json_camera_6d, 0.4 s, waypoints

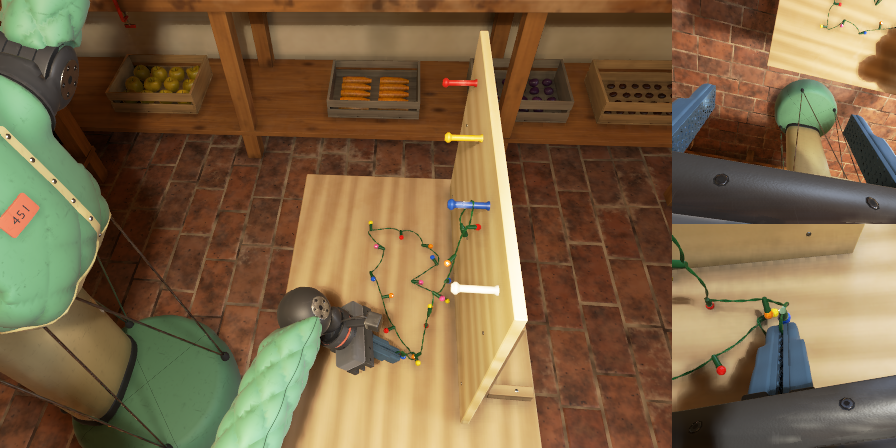R 102 239 917, 74 45 51, 0 75 -66, 2. L 15 -424 809, 6 59 80, -10 80 -59, 110. Camera 1777, -6 -59 -80
{"right": {"position": [0.102, 0.239, 0.917], "rotation": [0.676, -0.492, -0.550, 0.004, 0.748, -0.664], "gripper": 0.002}, "left": {"position": [0.015, -0.424, 0.809], "rotation": [0.994, 0.046, -0.102, -0.098, 0.805, -0.586], "gripper": 0.110}}

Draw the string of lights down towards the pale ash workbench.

{"right": {"position": [0.105, 0.279, 0.944], "rotation": [0.707, -0.473, -0.526, 0.007, 0.748, -0.664], "gripper": 0.000}, "left": {"position": [0.015, -0.424, 0.809], "rotation": [0.994, 0.046, -0.103, -0.098, 0.805, -0.585], "gripper": 0.110}}
